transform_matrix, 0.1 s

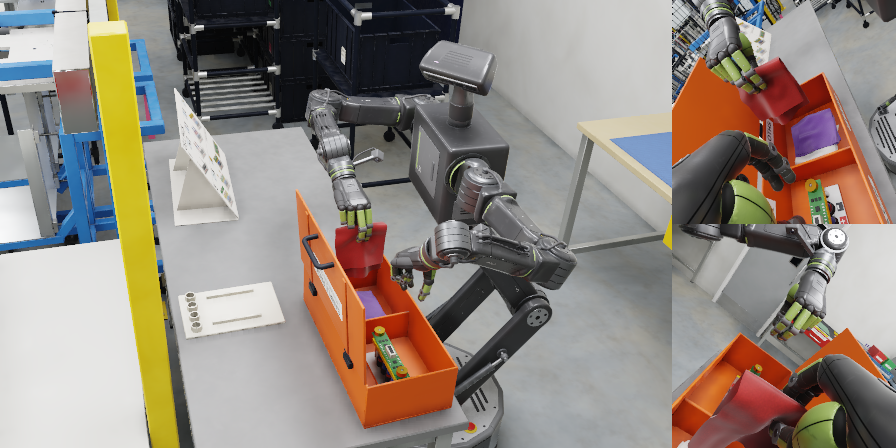R 355 275 262, -3 32 -95, -9 94 32, 0, tips 16 42 123, 23 57 124, 5 57 124, -10 43 56, -22 42 51. L 293 491 261, 0 0 -100, -37 93 0, 31, tips 15 -24 125, 24 -69 125, 6 -70 125, -10 -40 67, -22 -39 59. Base. Camera 775 1671 1257, -21 -81 -55, -97 23 3
right matrix: -0.995 -0.093 -0.027 0.355 -0.096 0.943 0.318 0.275 -0.004 0.319 -0.948 0.262; gripper: 0.000; thumb: 0.016 0.042 0.123; index: 0.023 0.057 0.124; middle: 0.005 0.057 0.124; ring: -0.010 0.043 0.056; little: -0.022 0.042 0.051
left matrix: -0.930 -0.368 -0.004 0.293 -0.368 0.930 -0.003 0.491 0.005 -0.001 -1.000 0.261; gripper: 0.031; thumb: 0.015 -0.024 0.125; index: 0.024 -0.069 0.125; middle: 0.006 -0.070 0.125; ring: -0.010 -0.040 0.067; little: -0.022 -0.039 0.059
base: 0.000 0.000 0.000

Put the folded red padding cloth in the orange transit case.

right matrix: -0.995 -0.090 -0.034 0.354 -0.096 0.929 0.358 0.285 -0.001 0.360 -0.933 0.245; thumb: 0.017 0.056 0.116; index: 0.022 0.049 0.121; middle: 0.006 0.049 0.121; ring: -0.011 0.043 0.057
left thumb: 0.015 -0.024 0.124; middle: 0.006 -0.070 0.126; little: -0.021 -0.039 0.059
